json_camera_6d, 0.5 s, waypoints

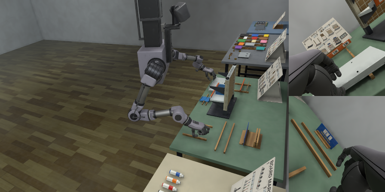R 387 270 1507, 33 90 30, 93 -25 -28, 30, tips 16 16 108, 24 77 110, 5 43 74, -11 40 66, -27 38 59. L 693 -174 2302, 39 87 30, -78 14 61, 24, tips 15 -27 124, 22 -66 125, 5 -66 125, -11 -40 66, -27 -38 60. Base. Camera 1095, -10 -87 -49
{"right": {"position": [0.387, 0.270, 1.507], "rotation": [0.181, -0.370, 0.911, 0.927, -0.246, -0.284], "gripper": 0.030, "thumb": [0.016, 0.016, 0.108], "index": [0.024, 0.077, 0.110], "middle": [0.005, 0.043, 0.074], "ring": [-0.011, 0.040, 0.066], "little": [-0.027, 0.038, 0.059]}, "left": {"position": [0.693, -0.174, 2.302], "rotation": [-0.494, 0.470, -0.731, -0.776, 0.139, 0.615], "gripper": 0.024, "thumb": [0.015, -0.027, 0.124], "index": [0.022, -0.066, 0.125], "middle": [0.005, -0.066, 0.125], "ring": [-0.011, -0.040, 0.066], "little": [-0.027, -0.038, 0.060]}, "base": [0.000, 0.000, 0.000]}

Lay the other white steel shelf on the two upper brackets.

{"right": {"position": [0.387, 0.270, 1.507], "rotation": [0.181, -0.370, 0.911, 0.927, -0.246, -0.284], "gripper": 0.029, "thumb": [0.015, 0.015, 0.108], "index": [0.024, 0.077, 0.110], "middle": [0.005, 0.043, 0.074], "ring": [-0.011, 0.040, 0.065], "little": [-0.027, 0.038, 0.059]}, "left": {"position": [0.704, -0.145, 2.311], "rotation": [-0.495, 0.469, -0.731, -0.772, 0.148, 0.618], "gripper": 0.024, "thumb": [0.015, -0.027, 0.125], "index": [0.022, -0.067, 0.126], "middle": [0.005, -0.067, 0.125], "ring": [-0.011, -0.040, 0.066], "little": [-0.027, -0.038, 0.059]}, "base": [0.000, 0.000, 0.000]}
